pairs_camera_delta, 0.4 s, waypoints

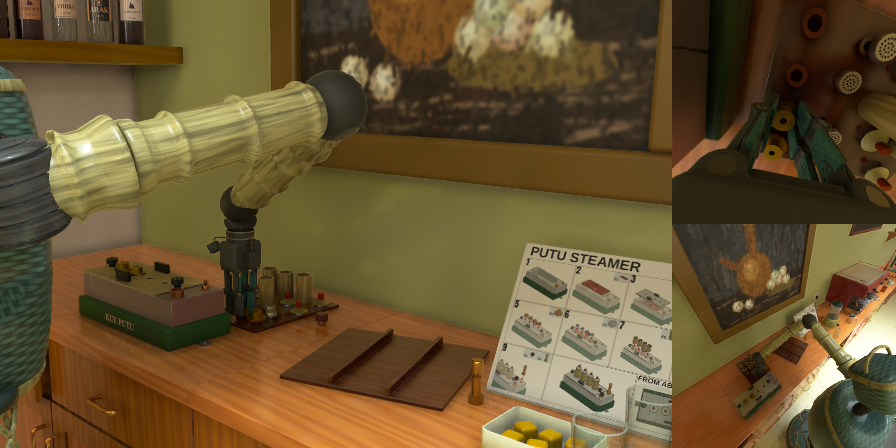R -216 182 1681, -1 98 18, 67 -13 73, 25. Base. Camera 536, 1 -98 -19

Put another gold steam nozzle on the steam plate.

position x=-17 y=-61 z=-13 grip=-5 | base forward=+0 left=+0 turn_left=+0.0
